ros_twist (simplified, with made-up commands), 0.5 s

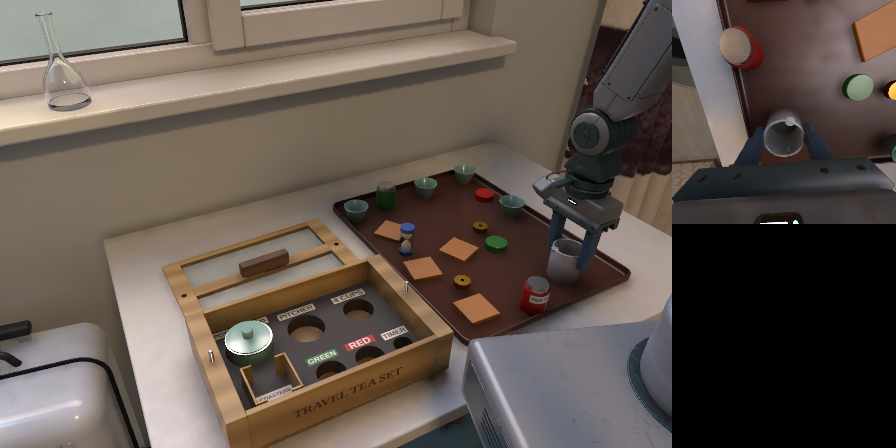R 438 -63 54, 0 0 -100, 94 33 0, 53. Base. Camera -236 413 594, 83 -10 -55, -12 -99 -1

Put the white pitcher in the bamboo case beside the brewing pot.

twist: {linear: {x: -0.012, y: 0.057, z: 0.071}, angular: {x: 0.00, y: 0.00, z: 0.00}}
gripper: {position: 0.044}
cmd_vel: {linear: {x: 0.000, y: 0.000}, angular: {z: 0.000}}
